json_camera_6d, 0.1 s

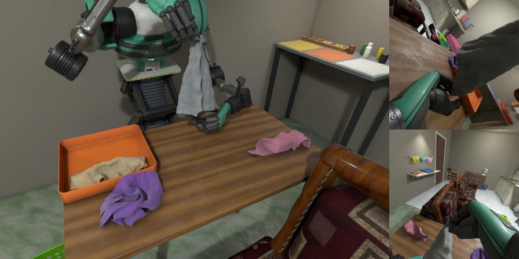R -6 -254 614, 52 67 53, 44 32 -84, 0, tips 13 40 125, 22 51 126, 3 50 126, -12 47 122, -27 49 109. L 4 -48 860, -100 4 4, -1 -75 66, 17, tips 15 -32 124, 21 -64 126, 4 -64 125, -13 -62 122, -28 -64 109. Base. Camera 541, 1 -83 -56
{"right": {"position": [-0.006, -0.254, 0.614], "rotation": [0.729, -0.672, 0.131, 0.442, 0.317, -0.839], "gripper": 0.000, "thumb": [0.013, 0.040, 0.125], "index": [0.022, 0.051, 0.126], "middle": [0.003, 0.050, 0.126], "ring": [-0.012, 0.047, 0.122], "little": [-0.027, 0.049, 0.109]}, "left": {"position": [0.004, -0.048, 0.860], "rotation": [-0.056, -0.663, -0.747, -0.010, -0.747, 0.664], "gripper": 0.017, "thumb": [0.015, -0.032, 0.124], "index": [0.021, -0.064, 0.126], "middle": [0.004, -0.064, 0.125], "ring": [-0.013, -0.062, 0.122], "little": [-0.028, -0.064, 0.109]}, "base": [0.000, 0.000, 0.000]}

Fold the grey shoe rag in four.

{"right": {"position": [-0.006, -0.254, 0.614], "rotation": [0.729, -0.672, 0.131, 0.442, 0.317, -0.839], "gripper": 0.000, "thumb": [0.016, 0.057, 0.120], "index": [0.020, 0.042, 0.122], "middle": [0.004, 0.046, 0.124], "ring": [-0.012, 0.047, 0.122], "little": [-0.027, 0.050, 0.109]}, "left": {"position": [0.004, -0.048, 0.860], "rotation": [-0.056, -0.663, -0.747, -0.010, -0.747, 0.664], "gripper": 0.014, "thumb": [0.015, -0.034, 0.124], "index": [0.021, -0.061, 0.125], "middle": [0.004, -0.062, 0.125], "ring": [-0.013, -0.062, 0.122], "little": [-0.028, -0.063, 0.109]}, "base": [0.000, 0.000, 0.000]}
